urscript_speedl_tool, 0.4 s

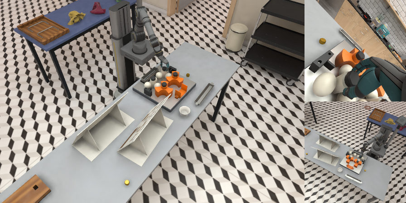R 104 1200 1415, -3 100 0, 70 2 -71, 45, tips 13 10 105, 20 68 106, 6 68 105. Base. Camera 1334, 0 75 66, 100 -1 0

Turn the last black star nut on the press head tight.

speedl(in_tool([0.001, 0.002, 0.000, -0.01, 0.00, -1.85]), a=5)
rq_move(113)
set_thumb([0.000, 0.000, 0.000])
set_index([0.000, 0.000, 0.000])
set_middle([0.000, 0.000, 0.000])
set_base([0.000, 0.000, 0.000])
